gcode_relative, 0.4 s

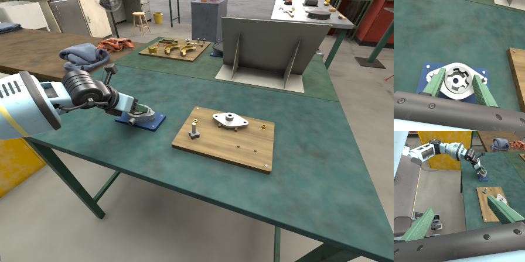R 345 -166 397, 14 81 -57, 98 -4 19, 110. L 670 337 58, 70 -17 -69, -24 -97 0, 55. Camera 207 18 422, 72 16 -68, 22 -98 0

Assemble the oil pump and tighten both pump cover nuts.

T2 G91 G1 X0.0 Y0.0 Z0.0 A0.0 B0.0 C0.0 S70.2
